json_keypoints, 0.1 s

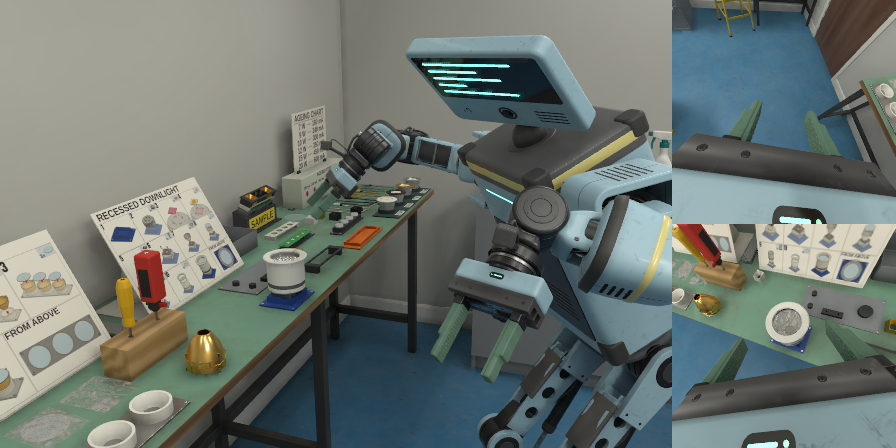R 514 -327 245, 71 -6 -70, -8 -100 1, 110. L 480 524 276, 63 41 -65, 55 -84 0, 60. Base. Camera 749 1126 647, -19 -94 -29, -98 21 -3
{"right": {"points": [429.0, -319.2, 328.6, 519.4, -262.3, 243.8, 509.5, -391.6, 245.7]}, "left": {"points": [404.1, 474.7, 354.9, 501.8, 490.9, 276.3, 458.3, 557.7, 276.4]}, "base": [0.0, 0.0, 0.000]}

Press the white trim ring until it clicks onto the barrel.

{"done": true}
